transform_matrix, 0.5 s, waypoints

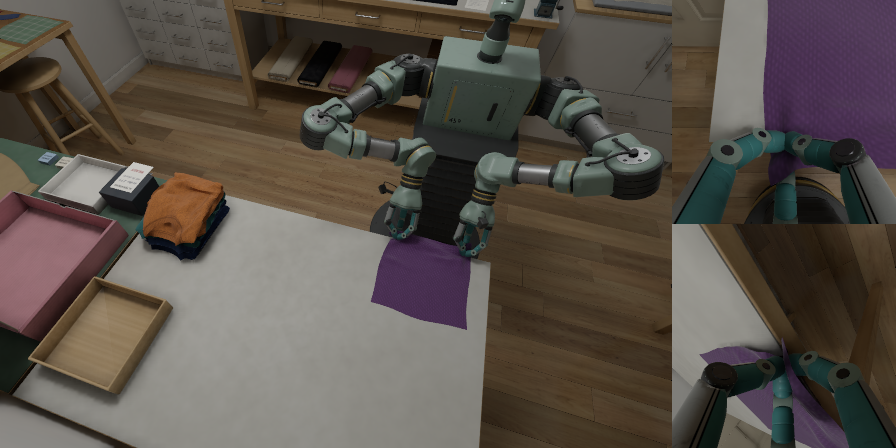R 459 -130 14, 57 0 -82, -40 87 -29, 0, tips 0 -7 144, 7 4 145, -6 2 143. L 461 66 16, 57 0 -82, 41 -87 28, 0, tips 0 7 144, 6 -2 144, -9 -3 145. Base. Camera 1062 -137 863, -56 -17 -81, -29 96 0
right matrix: -0.714 -0.401 0.575 0.459 -0.492 0.871 -0.004 -0.130 -0.499 -0.285 -0.818 0.014; gripper: 0.000; thumb: 0.000 -0.007 0.144; index: 0.007 0.004 0.145; middle: -0.006 0.002 0.143
left matrix: 0.712 0.405 0.574 0.461 0.495 -0.869 0.000 0.066 0.499 0.284 -0.819 0.016; gripper: 0.000; thumb: 0.000 0.007 0.144; index: 0.006 -0.002 0.144; middle: -0.009 -0.003 0.145
base: 0.000 0.000 0.000

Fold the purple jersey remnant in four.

right matrix: -0.713 -0.401 0.575 0.459 -0.492 0.871 -0.004 -0.130 -0.499 -0.286 -0.818 0.015; gripper: 0.032; thumb: 0.000 0.016 0.128; index: -0.024 -0.014 0.116; middle: 0.023 -0.014 0.117
left matrix: 0.712 0.406 0.574 0.461 0.495 -0.869 0.000 0.066 0.499 0.283 -0.819 0.016; gripper: 0.034; thumb: 0.000 -0.017 0.127; index: -0.025 0.014 0.116; middle: 0.025 0.014 0.114
